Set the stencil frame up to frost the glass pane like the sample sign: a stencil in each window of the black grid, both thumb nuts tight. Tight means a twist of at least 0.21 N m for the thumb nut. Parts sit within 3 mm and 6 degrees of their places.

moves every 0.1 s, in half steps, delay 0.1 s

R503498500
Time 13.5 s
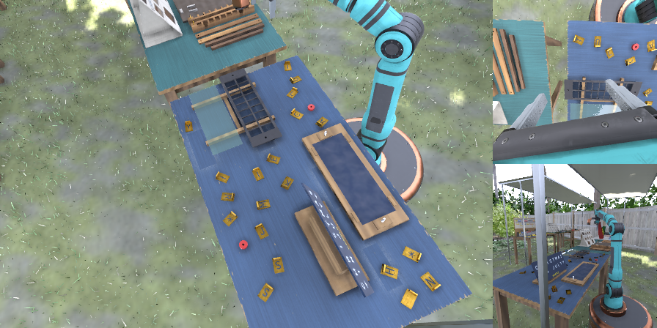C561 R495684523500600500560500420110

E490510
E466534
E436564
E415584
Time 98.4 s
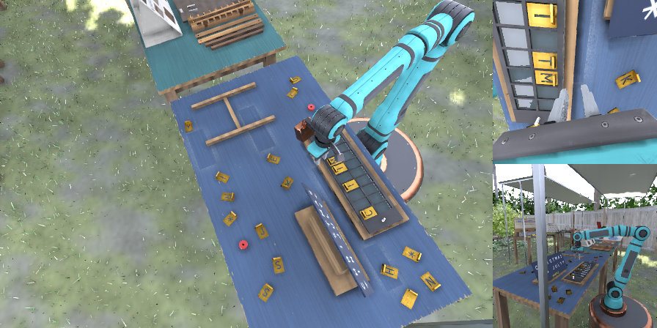C561 R539747385500600500428500431024

R358486457500390500500
R359488457499388503500
R361490457499388503500
R361496457498388502500
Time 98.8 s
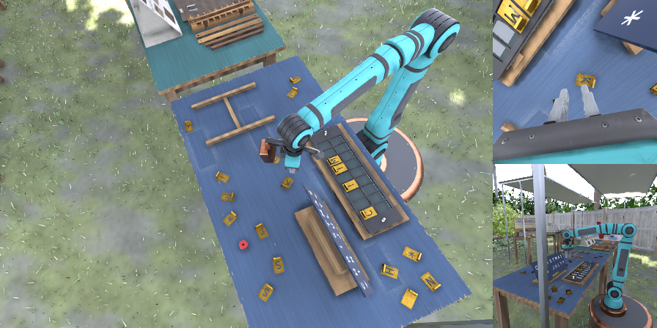C561 R513745377501600500490500400024

R360504457500390502500
R359510456500390502500
R361512456499390502500
R362512455500390500500
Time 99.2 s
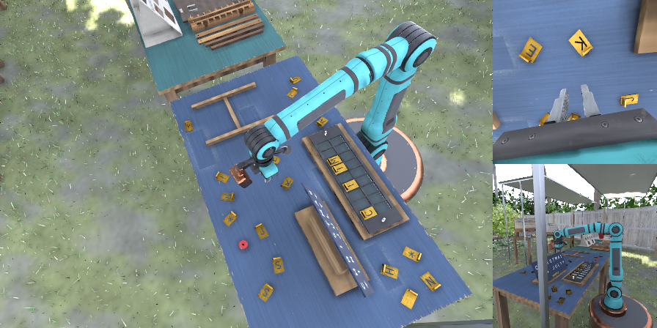C561 R487746369500600500557500418024

R364516459500392500500
R381532464498404501500
R405548471498422501500
R444552483499452503500
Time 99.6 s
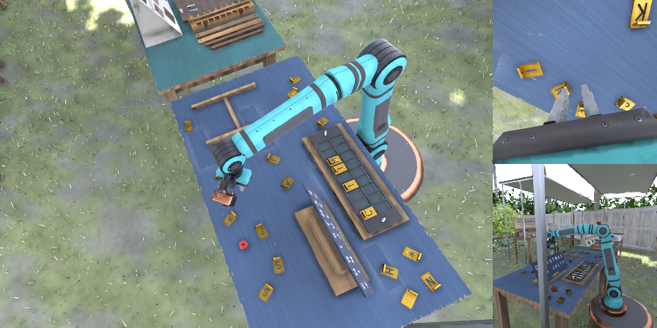C561 R463750362501600500595499470024

R473546492500478502500
R496526499
hold
R502502500
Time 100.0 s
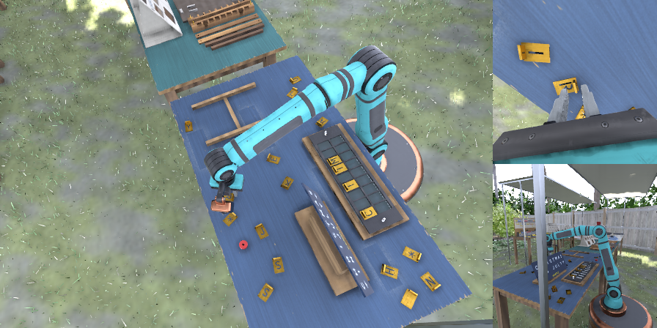C561 R457758360500600501599500485024

hold
hold
R502508500
R502520500
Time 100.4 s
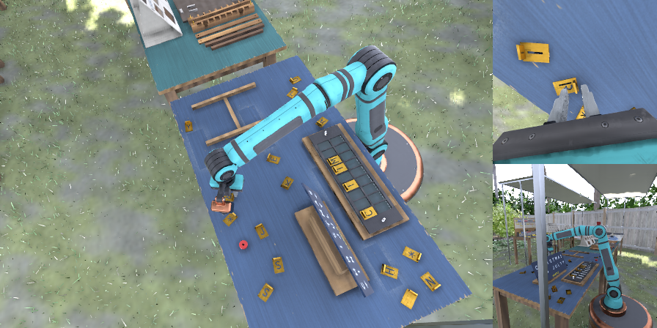C561 R457758360500600501599500485024

R502528500
R502528500
hold
hold
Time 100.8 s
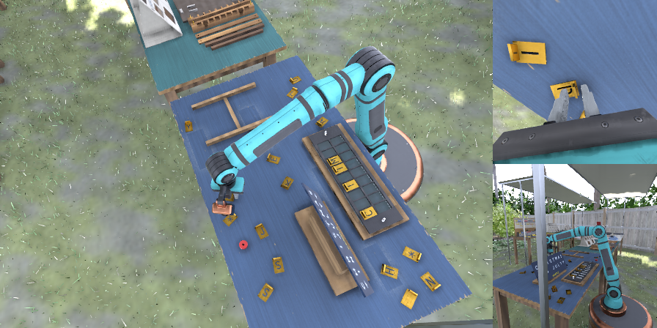C561 R457764360500600501599500485024

R502498500
hold
hold
R502498502500500500476
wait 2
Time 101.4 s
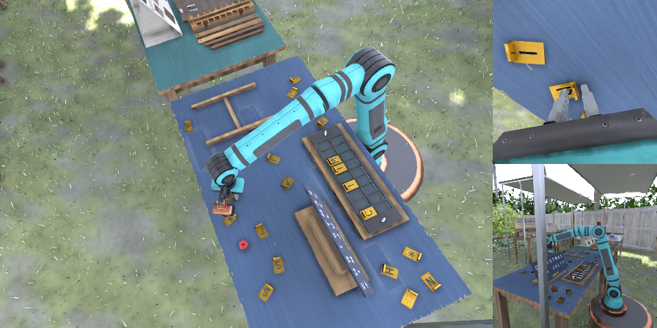C561 R457764360500600501599500485021

hold
R502486500
R502468500
R513438504498506500500
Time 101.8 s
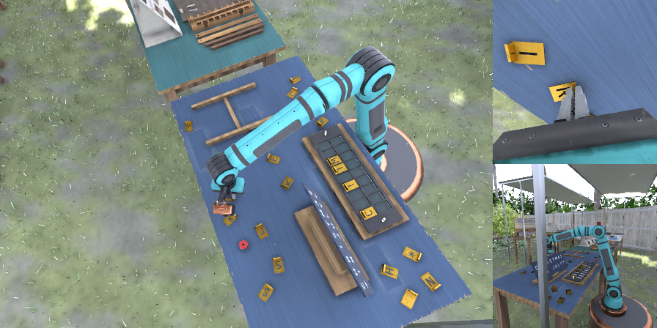C561 R457764360500600501599500485003

R532408509500518500500
R566404520500542500500
R604426532500568500500
R636458542500586500500
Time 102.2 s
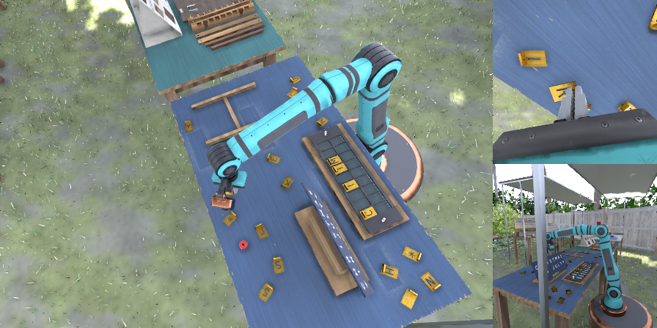C561 R462750361500600500596500474003

R648476545500594500500
R652482545500596500500
R649484546500596500500
R652486539500598500500
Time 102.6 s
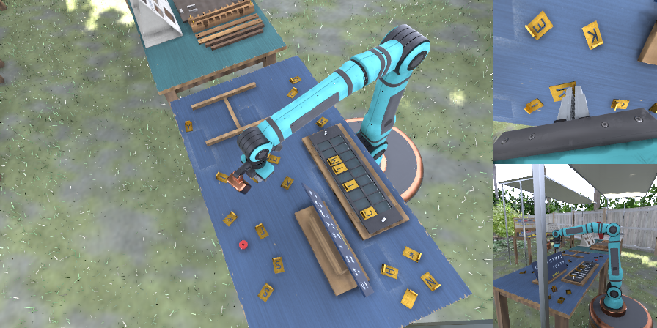C561 R488744369500600500567500425003

R655488526501600498500
R653494505499602497500
R646500480499600498500
R638506460500596498500
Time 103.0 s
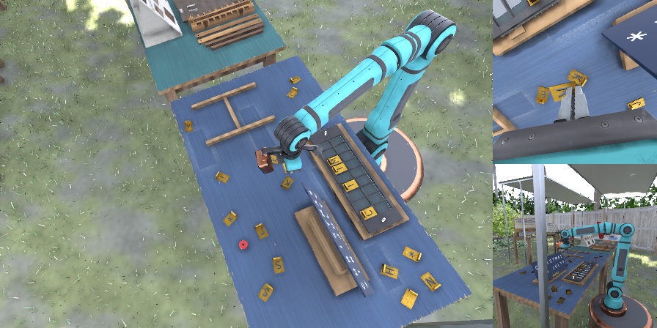C561 R516743374500600500509500400003

R633510448500594498500
R630512441500592498500
R627510441499592498500
R625512441499590498500
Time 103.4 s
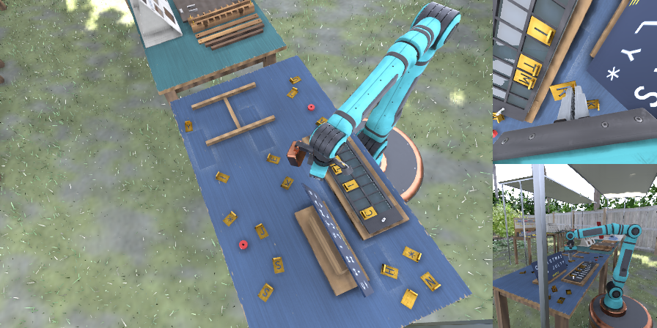C561 R541744366499600500450500413003

R617522445499584498500
R604538450499574499500
R572546465498550499500
R538548480499526497500
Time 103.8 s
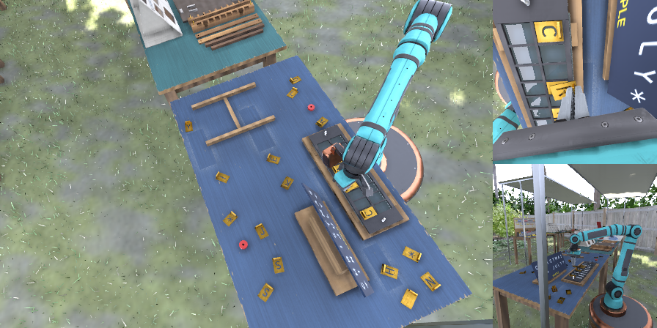C561 R562749356499600500412499452003

R514532493499510497500
R503516497
hold
hold
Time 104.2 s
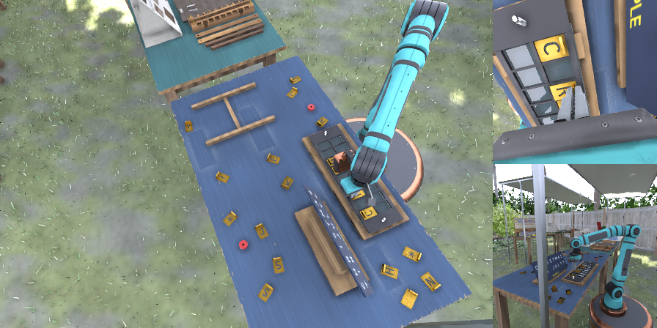C561 R567756354500600500407500463003

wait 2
R501500503
R501504503
R502506501
R502508501
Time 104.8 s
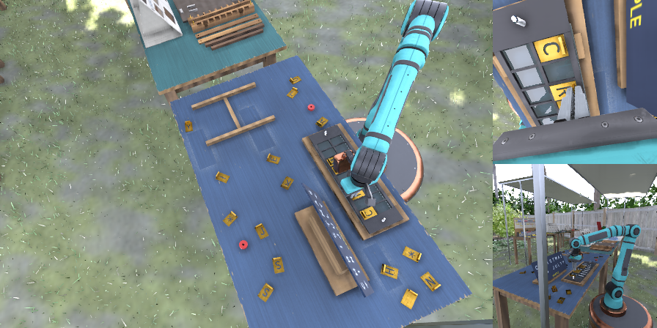C561 R567756354500600500407500463003

R502508501
hold
hold
R501498503
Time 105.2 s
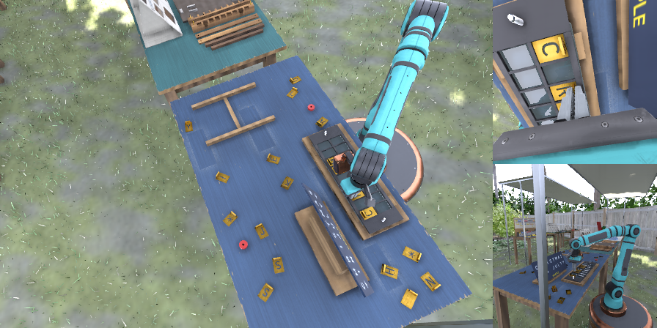C561 R567758353500600500407500463003

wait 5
R502498501500500500521
hold
hold
hold
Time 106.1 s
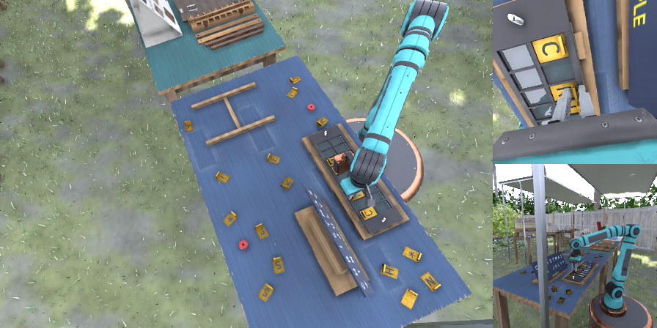C561 R567758354500600500407500463025

R499492502
R500476504
R496460520500496500500
R491446555499492502500
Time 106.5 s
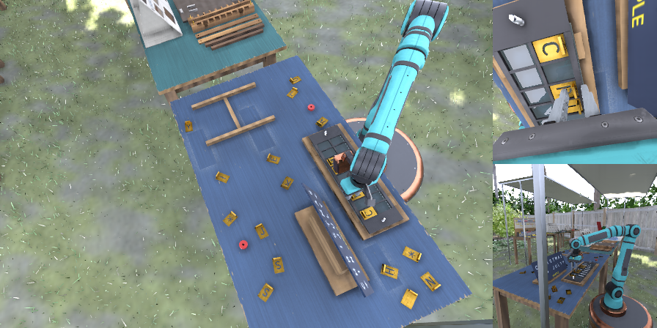C561 R567756354500600500407500463024

R482444592499488502500
R476456624500484500500
R471474638500480500500
R470484641500480500500
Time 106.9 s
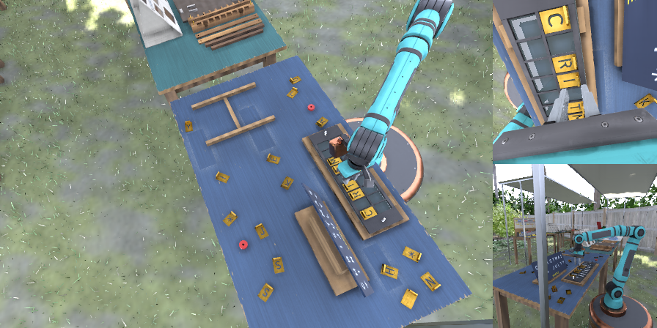C561 R564747368500600500410500457024

R473488639502480501500
R475492630502482501500
R475498623503484502500
R477502616503484502500
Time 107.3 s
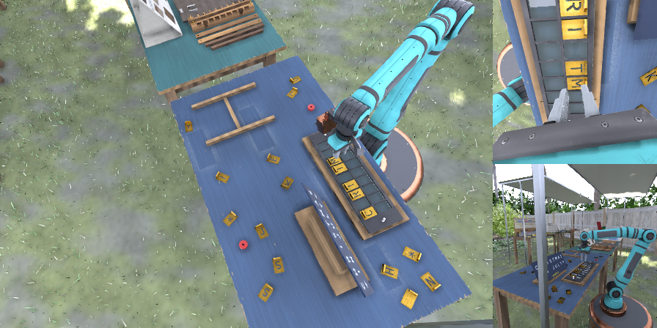C561 R559745393501600499416500446024

R478506611503484502500
R477508607502484501500
R476510605502486501500
R477510602503486503500
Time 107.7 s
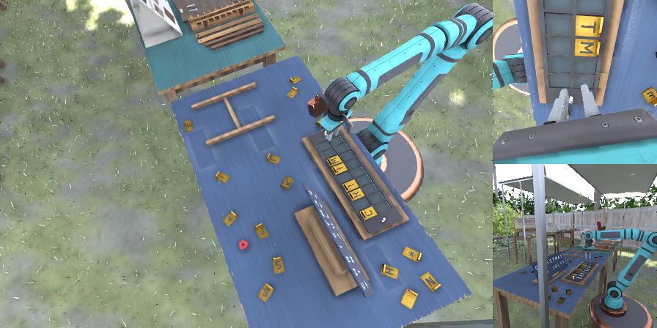C561 R555746413501600499422500437024

R478514601503486503500
R480530599503486503500
R481546591503488500500
R486554564503492500500
